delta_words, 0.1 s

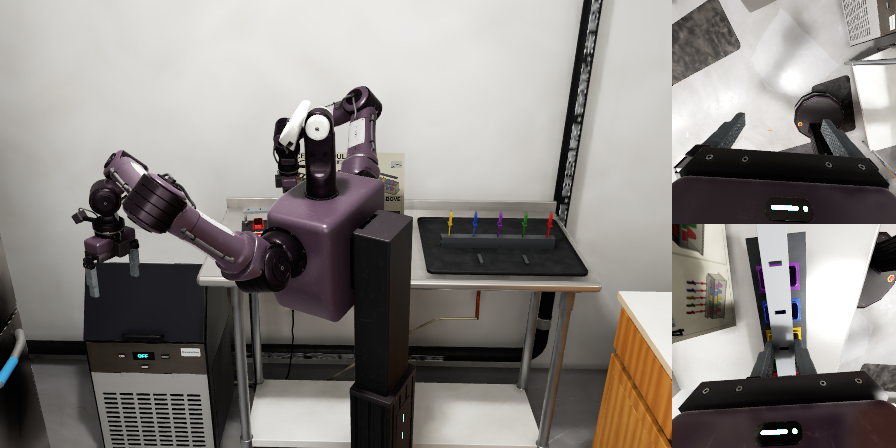R -153 901 2059, 1 100 1, 11 1 -99, 28. L -512 781 1357, -3 100 -3, 51 4 86, 110. Base. Camera 1067, 0 42 91, 100 0 0

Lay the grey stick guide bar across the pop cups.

R away 3 tipaway 0 close 28 L down 1 away 1 tipaway 0 B500500500
